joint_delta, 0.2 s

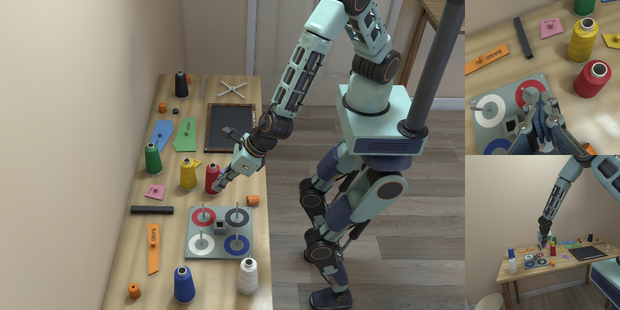R joints -45 34 -2 116 -72 24 -65, 492 280 121, 53 -6 -85, -11 -99 0, 0. Torso joints 391. Base. Camera 446 1174 1057, 1 -74 -67, -100 -1 1

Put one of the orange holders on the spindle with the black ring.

R497500498502501500512500
